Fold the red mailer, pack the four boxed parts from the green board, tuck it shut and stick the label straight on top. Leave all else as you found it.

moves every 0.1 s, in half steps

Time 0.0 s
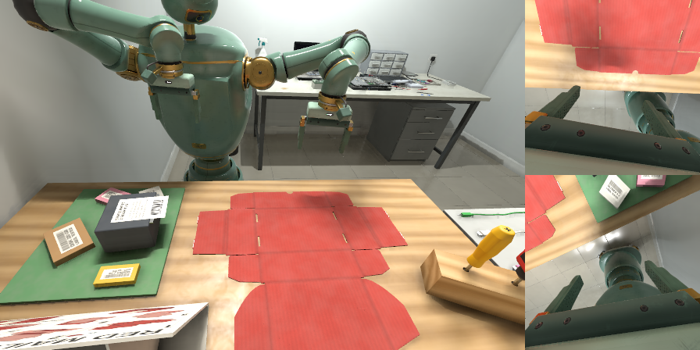C536 R440576420500600499400500510110e368509422 L546585403499600500400499509110e575525469

hold
B501503501
B502510504
L502500501 B504520508
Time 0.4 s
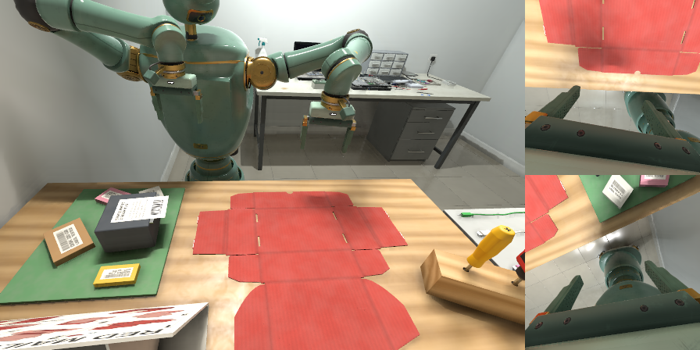C536 R443576419500600499400500509110e371509421 L549585403499600500400500508110e577525470

B507530511
L504502499 B509539514
B510546517
R501498502 B511551519
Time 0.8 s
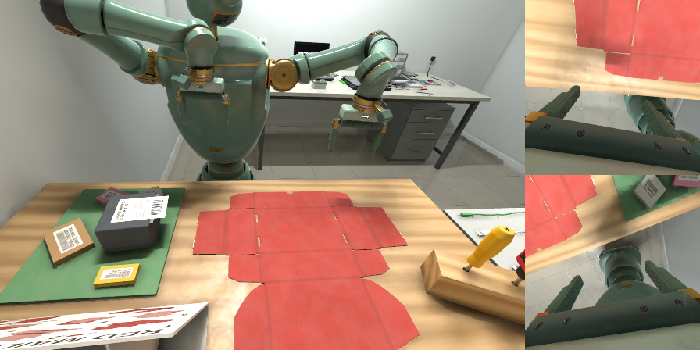C536 R465576413500600500400500504110e391509413 L572585402499600500400499504110e594525470

B512556521
B513559522
B513560523
B513559522
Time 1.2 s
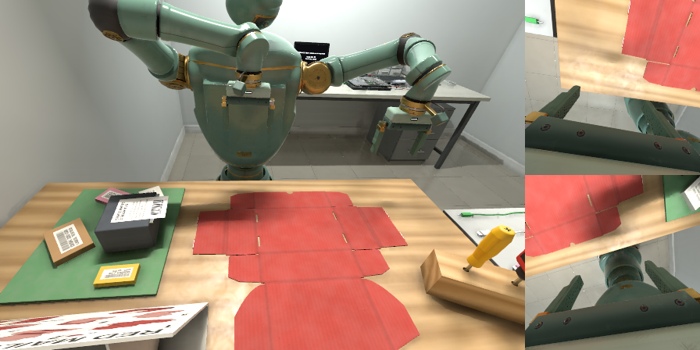C536 R497576407500600500400500497110e422509402 L604585403499600500400499497110e621525473

B512556521
B511551519
B510544516
B508536514
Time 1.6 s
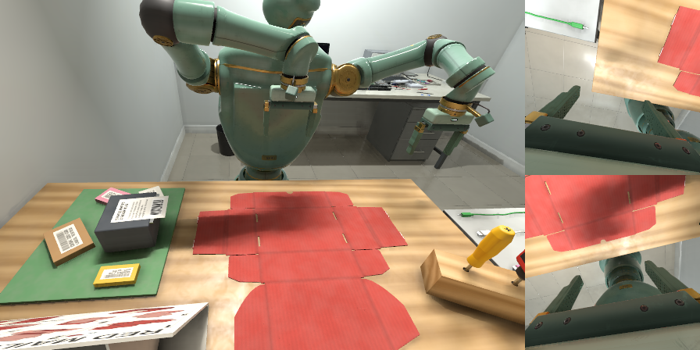C536 R524576404500600499400500492110e450509394 L631585406499600500400499492110e645525476

B506528511
B504518507
B502508503
hold
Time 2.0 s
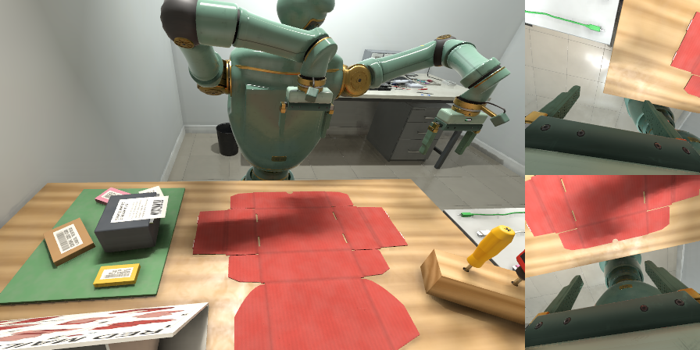C536 R532576403500600499400500490110e461509392 L639585407499600499401499490110e654525478

hold
hold
hold
R489512451
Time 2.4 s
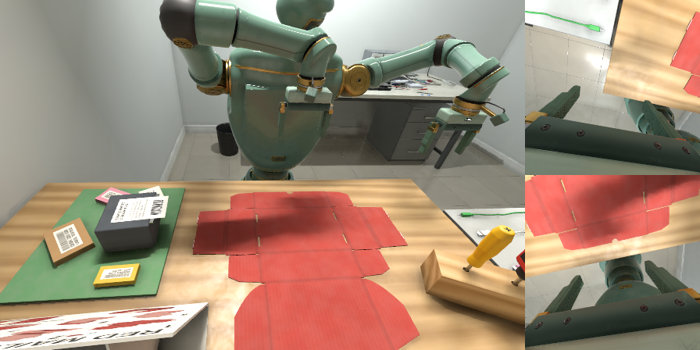C536 R531576402500600499401500490110e461509391 L639585407499600499401499490110e654525478

R475524404
R470530385
R471530384
R472528386
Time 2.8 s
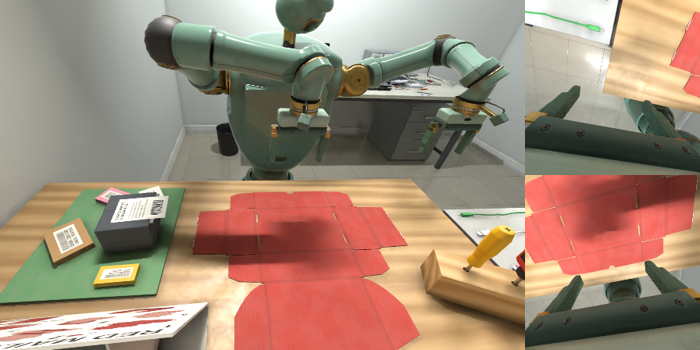C536 R525583377500600500400500490110e454519386 L638585407499600499401499490110e654525478

R470528385
R471530384499502498500
R472528392
R483518435498500499500
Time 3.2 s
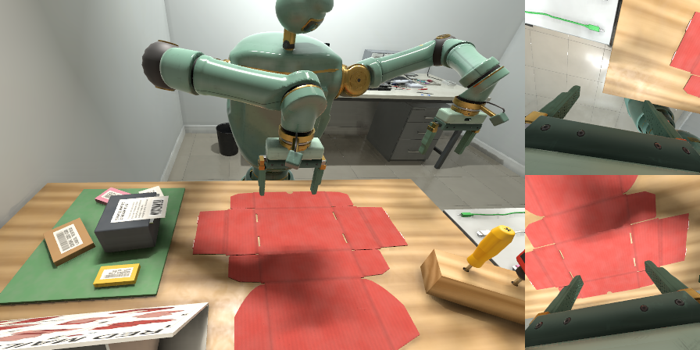C536 R519589354500600501400500491110e452529383 L638585407499600499401499490110e654525478

R493506479
hold
hold
R500498500
hold
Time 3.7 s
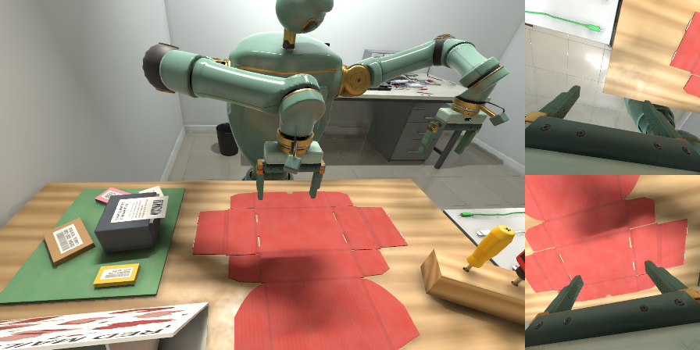C536 R518589353500600500400500491110e452530383 L638585407499600500401499490110e654525478

R502496501
hold
hold
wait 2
L496502501499500502500
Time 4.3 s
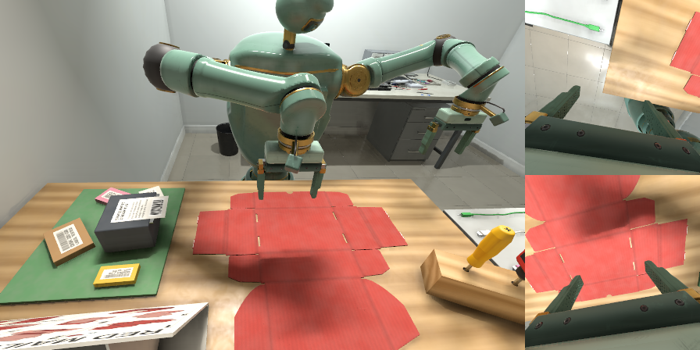C536 R519589353500600500400500491110e452530383 L638585407499600500401499490110e654525478

L492508498498502508500
L485516494495504511500e510532501
L477522492494506515500e515550500
L466528486493510519500e516560494
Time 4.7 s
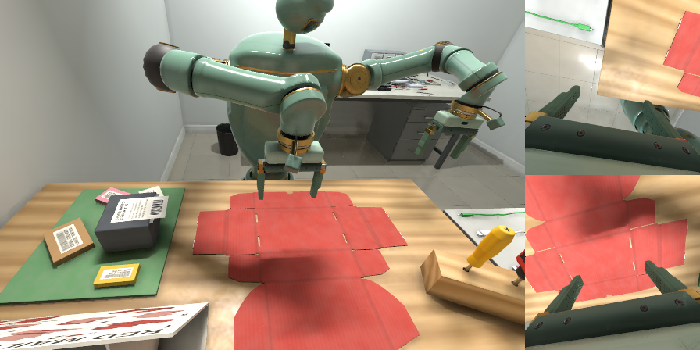C536 R519589353500600500400500491110e452530382 L635588406491600497401491493110e656531478

L454530479492514523500e516568486
L440530470491518524500e515576471
L425528464490522526500e511576460
L408524457488530526500e507578446
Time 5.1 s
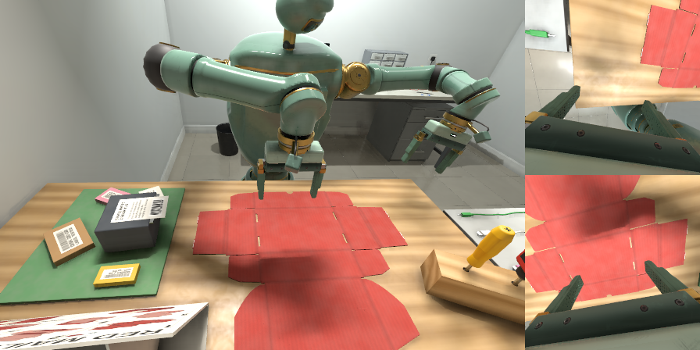C536 R519589353500600500400500491110e452530382 L622595400472596493404473507110e659548473

L393514453487536523500e501572432
L381504452486542521500e490560410
L370494453485548517500e481546397
L364486459485552510500e473526388
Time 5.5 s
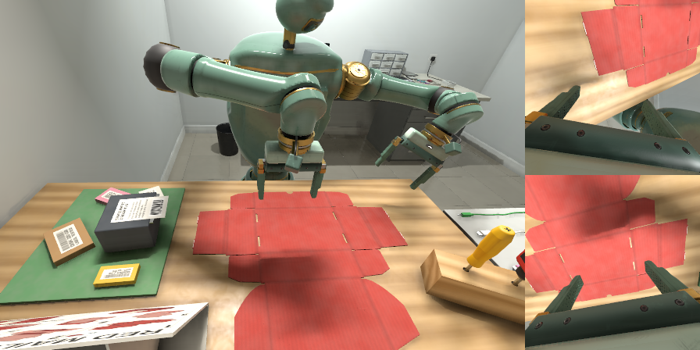C536 R519589353500600500400500491110e452530383 L597596389455589496417461539110e657561453

L363476471484554504500e464504384
R499498502 L368472483482556497500e454484383
L377472492482556491500e446466389
L391476502482554484500e441448400
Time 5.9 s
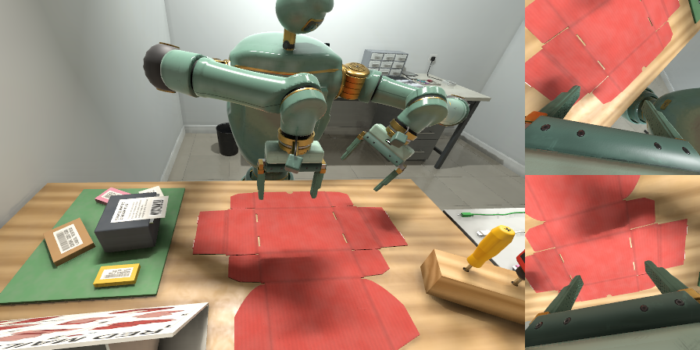C536 R519589353500600500400500491110e452530383 L568591385457590504441469575110e647559427

L406480509481550480500e435434413
L424484512482546476500e431426426
L443488511483542472500e433422442
L459494511483536470500e437422457
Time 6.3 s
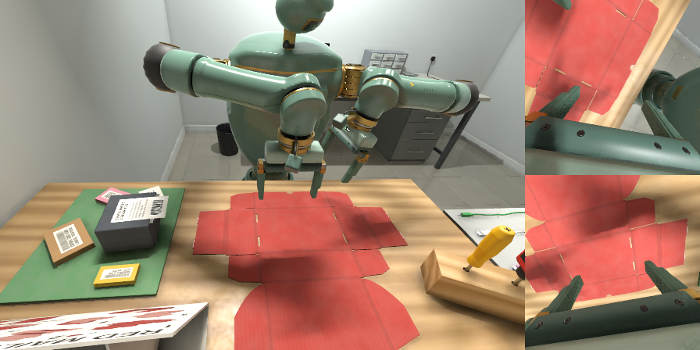C536 R519589353500600500400500491110e452530383 L551588388476597503469489594110e631543410

L471496508485528473500e440432468
L482496505486522475500e448442479
L491498504490518478500e454450487
L496498501492514483500e464458494
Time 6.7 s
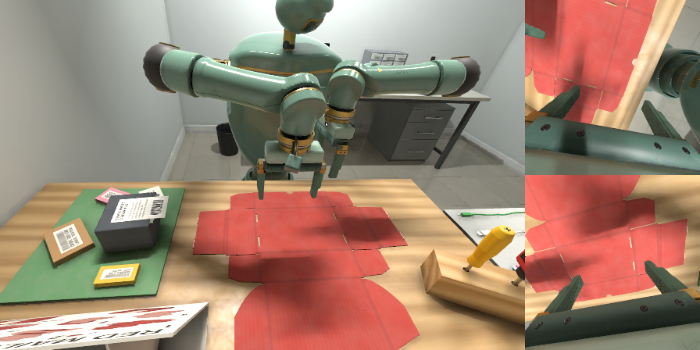C536 R519589353500600500400500491110e452530383 L546588389495600496486503599110e619529405

Re501506498 L498498501495508488500
L499498502497504495500
hold
L500498500
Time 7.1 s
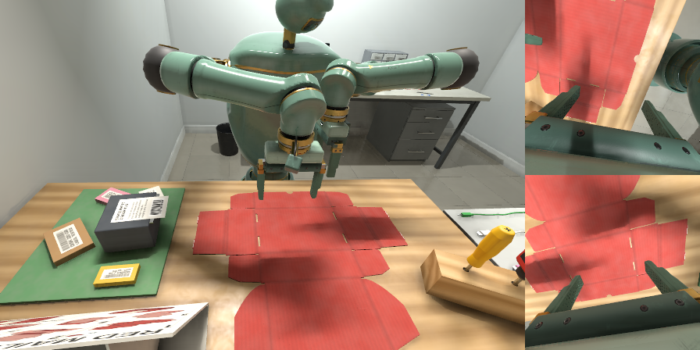C536 R519589353500600500400500491110e452531382 L546588389500600494491506599110e617526405

hold
hold
hold
hold
R500508500e503504497 L500508500e496494501
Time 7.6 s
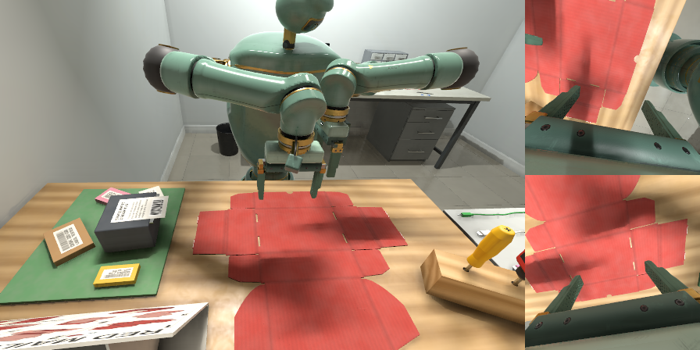C536 R519589353500600500400500491110e452531382 L546588389500600493490507599110e617526404

R500524500502500501500e502514492 L500522500e496498499
R500532500e499522489 L500530500e497508495
R500526500 L500526500e499510496
R499508504498500499500 Le496496501
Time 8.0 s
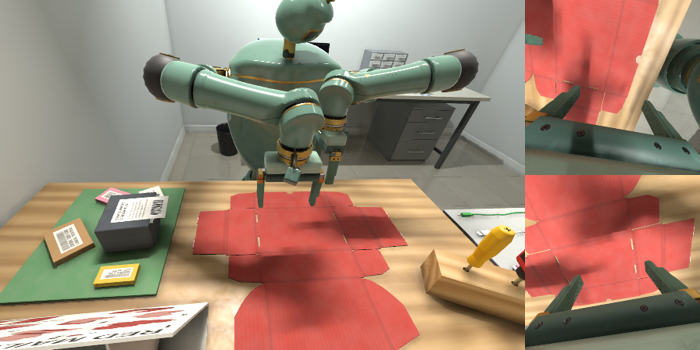C536 R519595352500600501400500491110e452535381 L546594388500600494490506599110e616527404

L499498504498500499500
hold
R502500501
hold
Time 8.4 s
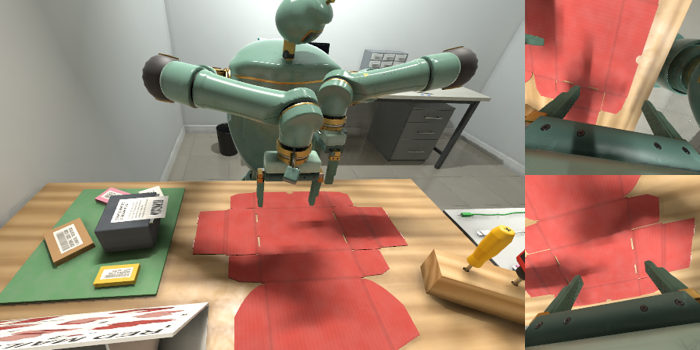C536 R519595353500600500400500491110e452535381 L546594389501600493490507599110e616526404

R500500500 L499502502
R500524500 L501524502
R502556501 L506556502
R502574499 L506572500
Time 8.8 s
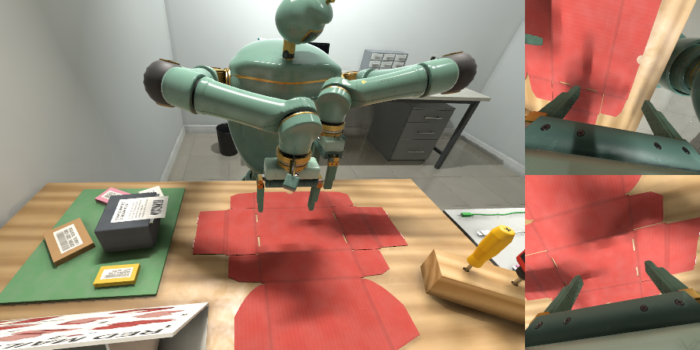C536 R519601353500600500400500491110e452538380 L546600389501600493490507599110e616530402

R502574499499500502500 L506572502
R502548501 L503546503500502500500
L501516502
hold
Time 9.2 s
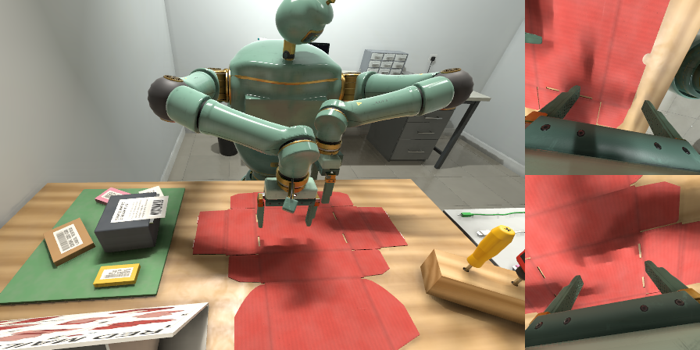C536 R519612352499600500400499491110e453544378 L547611389501600493491507599110e616536400

R499498502
hold
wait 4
R498500501
hold
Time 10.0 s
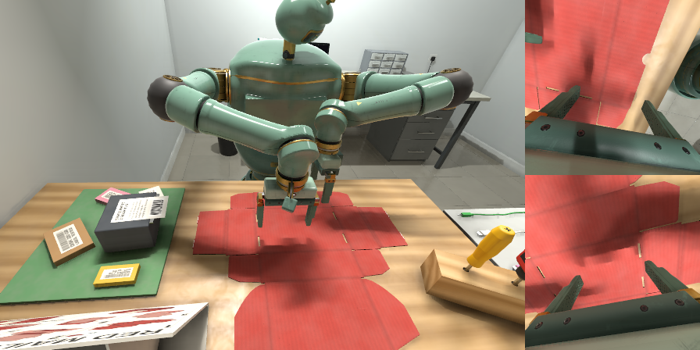C536 R519612352499600500400499491110e453544378 L547611389500600493491507599110e616536400

hold
hold
R499524502 L503522503500494500500
R499548504499500502500 L507542506502490501500
R499550502 L507546506502492501500
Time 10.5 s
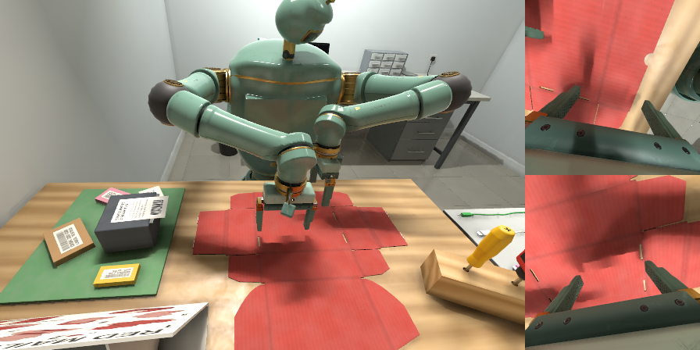C536 R519617353499600500400499491110e453547377 L547616390501600494487506599110e616539399

R499538502499500502500 L507538506502494501500
R499526502 L503526505500496500500
R499520502 L499518502
L499514502
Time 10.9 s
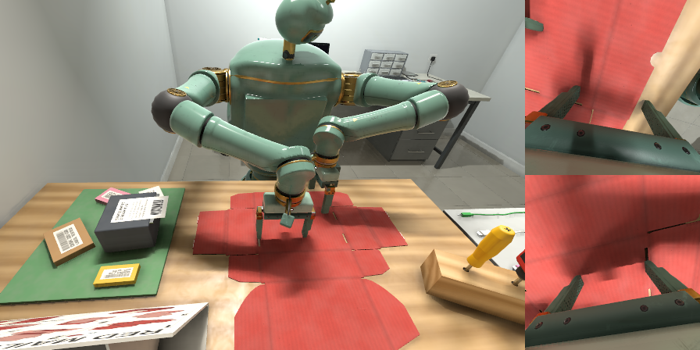C536 R519623353498600499400498490109e454551377 L548622390501600495484505599110e616544398

L500512500
L502512499
hold
hold
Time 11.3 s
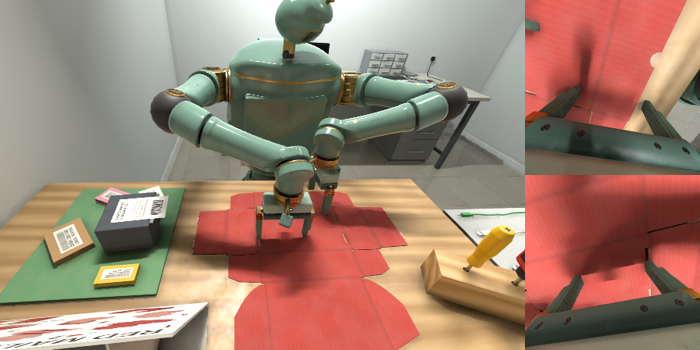C536 R519623353499600499400499491109e453551377 L548623390500600497484503599110e617545398

R499516502 L502504501
R499522502 L502500499
R499524502 L502500492
L502500486
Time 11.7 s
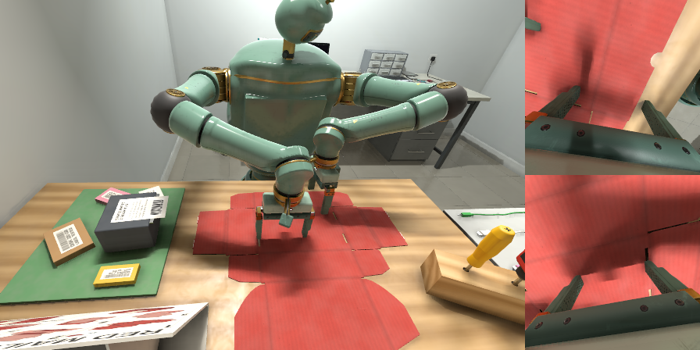C536 R519623353499600499400499491109e453551377 L548622390500600496484504599110e616544398

L503500482
L503502482
hold
hold
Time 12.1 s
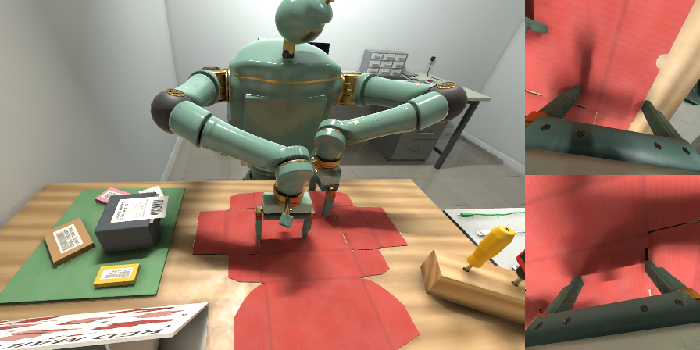C536 R519623353499600499400499491109e453551377 L548622388500600496484504599110e616545398

hold
R499526502 L503500488497500512500
R499528502 L504500487493500525500
L503498488491500531500
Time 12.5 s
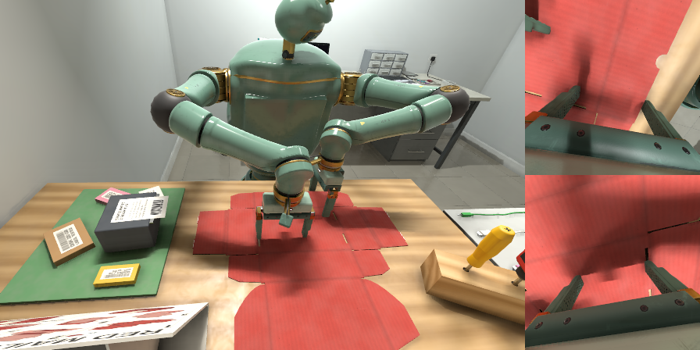C536 R519623353499600499400499491109e453552377 L548622388491599494484504599110e622548401

L499498487493504531500
L497498489494508529500
L497496489493510525500
L497492489491510516500
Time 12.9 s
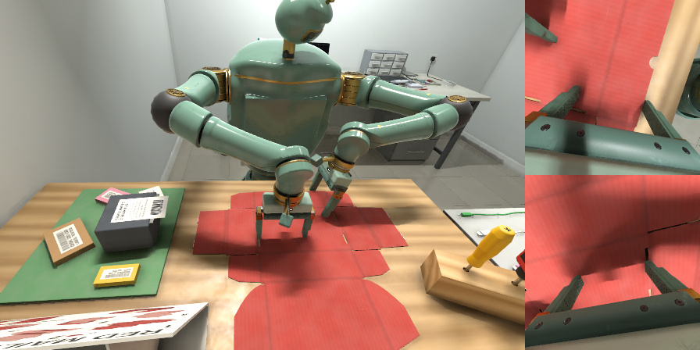C536 R519623353499600499400499491109e453552377 L548621387469595493488504599110e633556408

L499488489488510507500
L499482489
L501480490
L501478488496500499500
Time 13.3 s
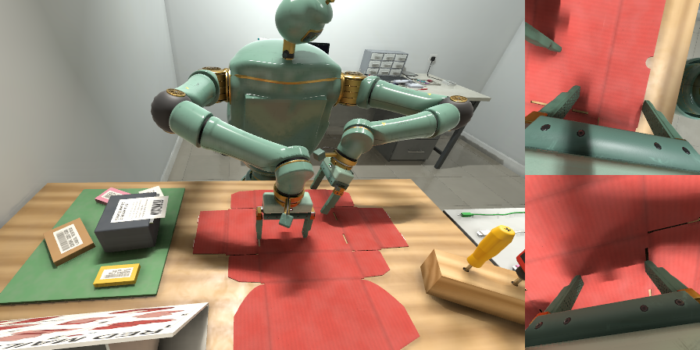C536 R519623353499600499400499491109e453552377 L547618387466594490493508599110e635555410

L502476484
L502470478499500498500
L502462471498500493500
L499462466498498485500
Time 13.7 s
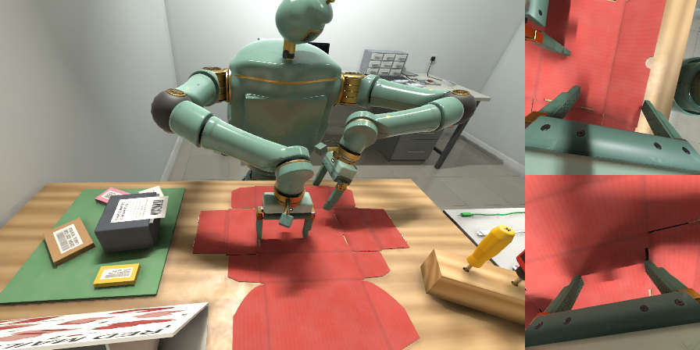C536 R519623353499600499400499492109e453551377 L548612384469594490494509599110e634551409

L500468465498498477500
L500478463498498470500
L501488461499498468475
L504498457506494473500
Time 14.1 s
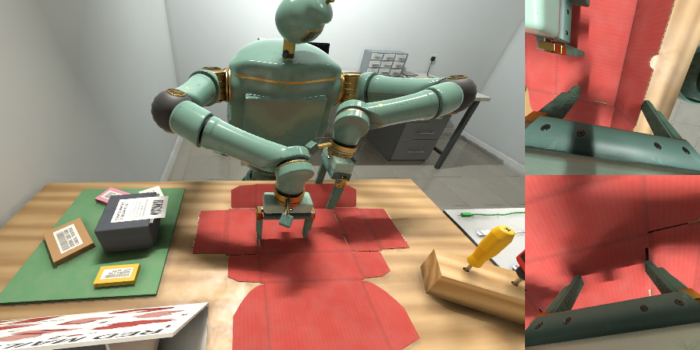C536 R519623353499600499400499492109e454551377 L548607378489599491495508600107e622540403

L509506455511490476460
L509512455508492486471
L506514456501496496478
L506528458
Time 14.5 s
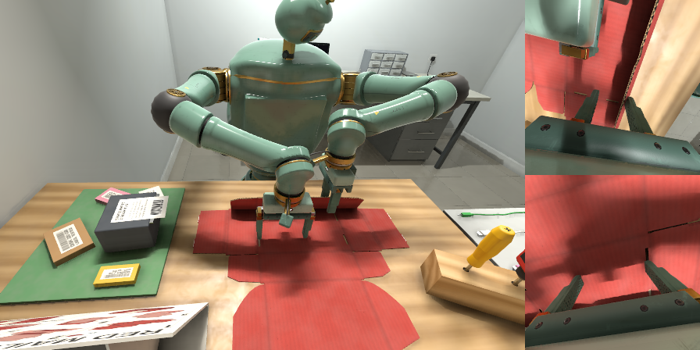C536 R519623353499600499400499492109e454551377 L549609370500600498491502600047e614539398

L507538462498500499500
L504536472
L503530482
L502532484
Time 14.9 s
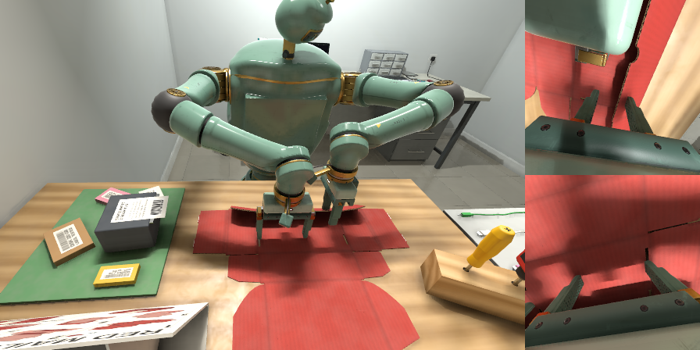C536 R519623353499600498400499492109e454552377 L549614365500600498491502600047e613544397

L502536484
L504534487
hold
hold
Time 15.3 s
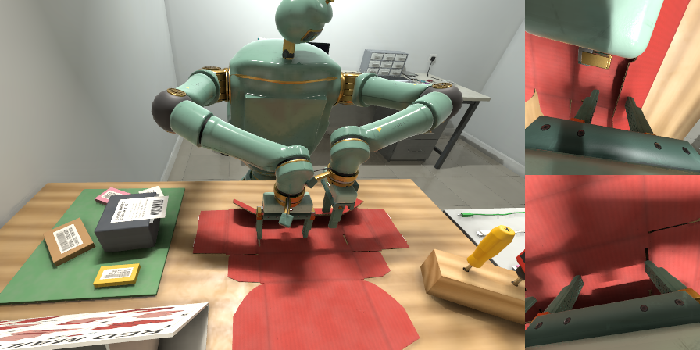C536 R519623353499600498400499492109e454552377 L550615364499600499491501600047e613545396

hold
hold
hold
hold
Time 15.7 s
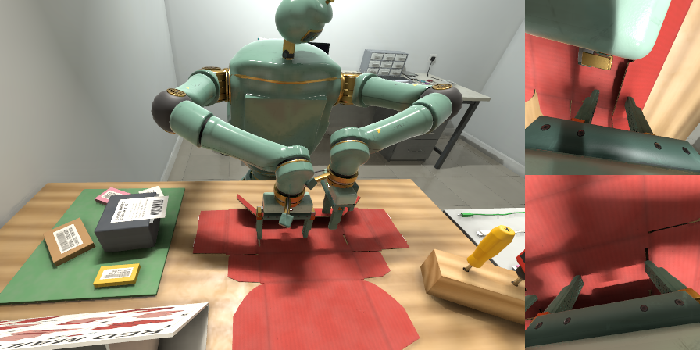C536 R519623353499600499400499492109e454552377 L550616363500600498491502600047e613546396

hold
hold
hold
L501518496
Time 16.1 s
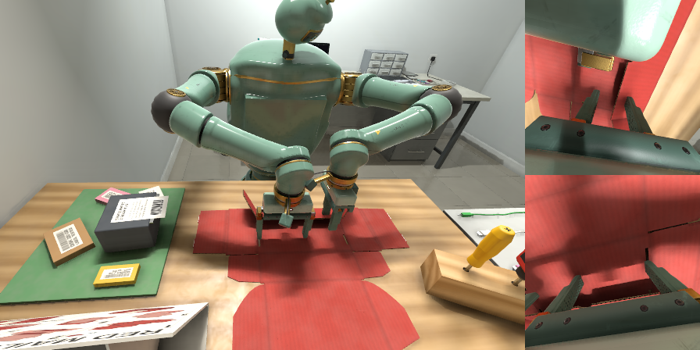C536 R519623353499600499400499492109e453552377 L550617363500600498491502600046e613546396

L501520496
hold
hold
hold
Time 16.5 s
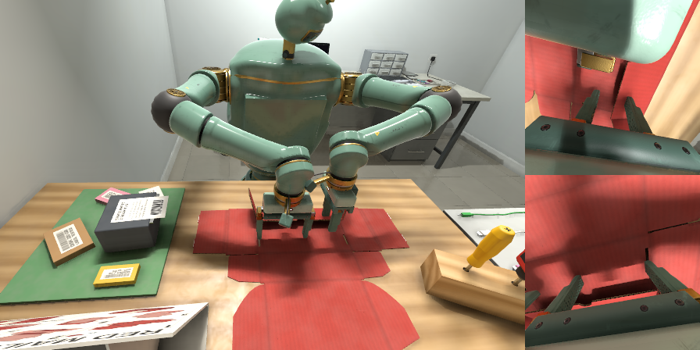C536 R519623353499600499400499492109e453551377 L550618363500600497491503600046e612546396

hold
hold
L499484516498500499497
L498458537498500499490
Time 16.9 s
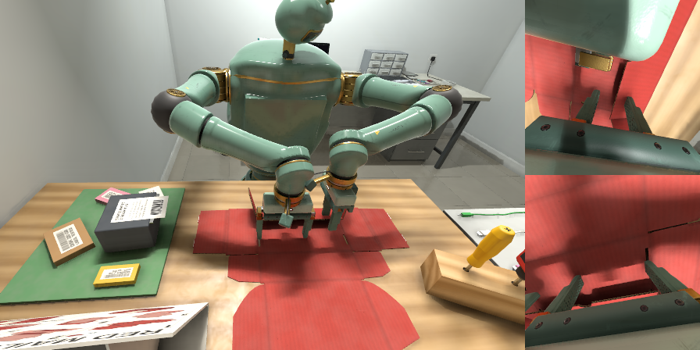C536 R519623353499600499400499492109e453551377 L550616364500600497491503600045e613545396

L494456557
R497526503 L491470568502500499479
R495506505 L491494576506500500500
R490484506501498502500 L491512574508500500460
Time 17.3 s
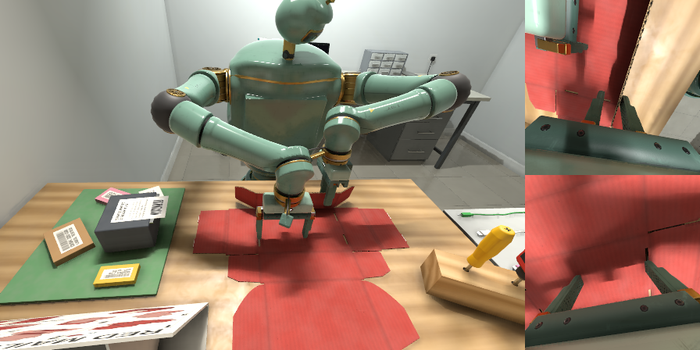C536 R519623353499600499400499491110e453551377 L548610378500600498491502600025e616538399

R486462506502498501500 L495510548506500502475
R485450510 L498504522
R490470520 L498504522
R494492529500500500500 L495504532
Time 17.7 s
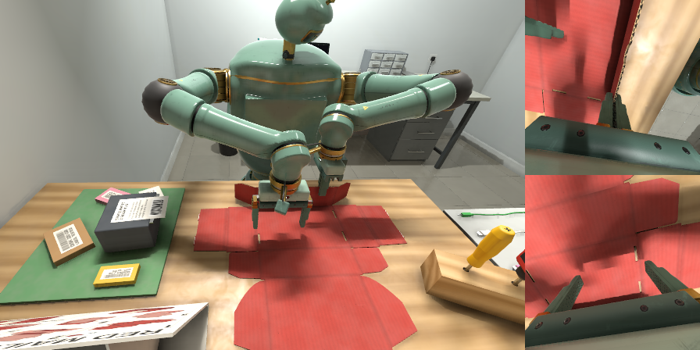C536 R516615355499600500400499491110e449546378 L548611385500600499491501600003e616537400

R496500543 L496504545
R496500551 L495504553
R495500553 L494504557
R494500550 L492504556502500501500
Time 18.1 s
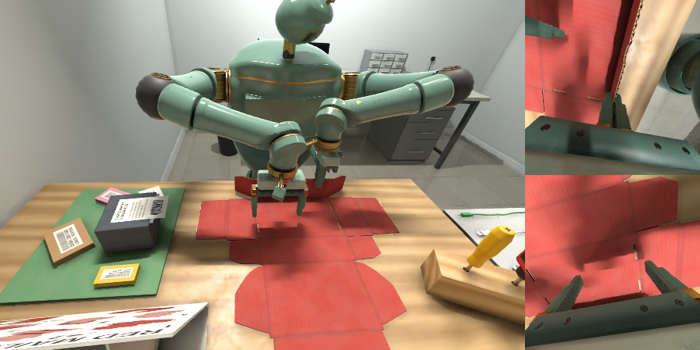C536 R515615365500600499400500491110e446543379 L547611396500600499491501600003e616535400

R495502546 L495504548
R496502536 L497504541
R498500520 L497504526
L499504512502500501537
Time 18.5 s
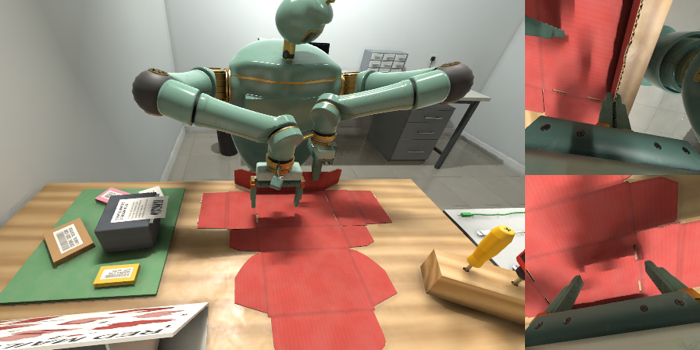C536 R515615373500600499400500491110e445542380 L546611403500600499490501600003e615533400

hold
hold
L499500502
hold
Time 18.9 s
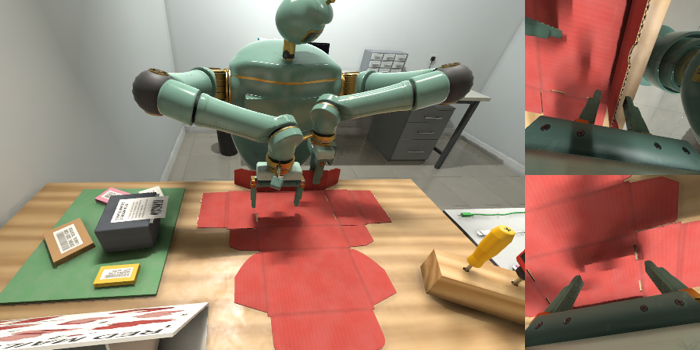C536 R515615373500600500400500491110e445542380 L546611404500600500490500600040e615534400

hold
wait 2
L504452495500500500508
L511410484502498501523
L522418460502494501500
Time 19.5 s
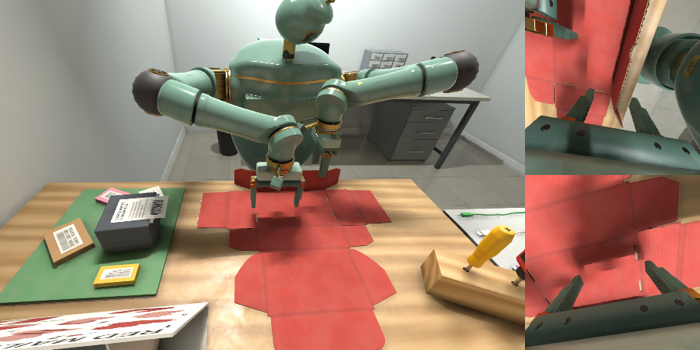C536 R515615373500600500400500491110e445542380 L548599401500600500489500599063e617528404

L530448430502492501516
R500502500 L536476408502488501500
L541494401502486499515
L541502399502486499500
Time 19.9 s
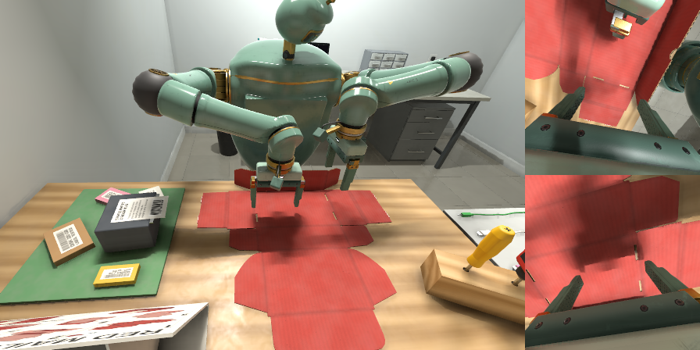C536 R515615373500600500400500491110e445542380 L556595381500600503481497598094e622528407

R503500505498500499500 L539502399500486500513
R518502524486500498500 L539504399500486500500
R537504546474500497500 L537508398500486500503
R544504558470500498500 L533520399500486500500
